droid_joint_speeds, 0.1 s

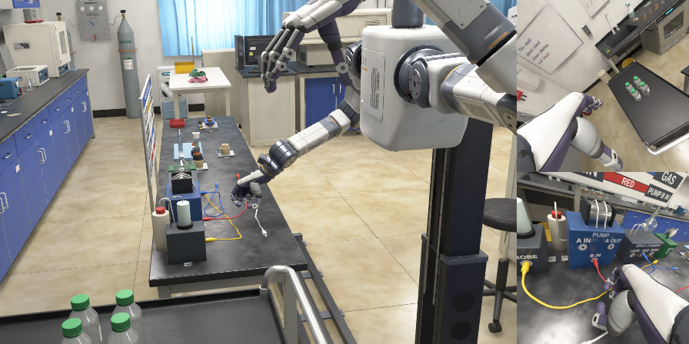R joints -20 52 -15 114 4 -48 91, 421 -353 77, 21 27 -94, 80 -60 0, 12, tips 17 28 106, 18 66 108, 7 44 74, -10 40 66, -21 39 60. L joints -4 90 53 115 95 -101 25, 383 434 604, 0 0 -100, -100 0 0, 96, tips 15 12 123, 21 -106 124, 4 -106 125, -13 -107 122, -28 -104 102. Torso joints 907. Base. Camera 555 1208 725, -11 -94 -32, -99 13 -3

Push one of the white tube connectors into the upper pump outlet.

[-0.01, 0.56, -0.39, -0.24, 0.43, 1.09, -0.56, 0.87, 0.000, 0.000, 0.000, 0.000, 0.000, 0.000, 0.000, 0.000, 0.000, 0.000, 0.000, 0.000, 0.000, 0.000, 0.000, 0.00, 0.01, 0.00, 0.00, 0.00, 0.00, 0.01, 0.00, 0.000, 0.000, 0.000, 0.000, 0.000, 0.000, 0.000, 0.000, 0.000, 0.000, 0.000, 0.000, 0.000, 0.000, 0.000, 0.000, 0.000, 0.000, 0.00]
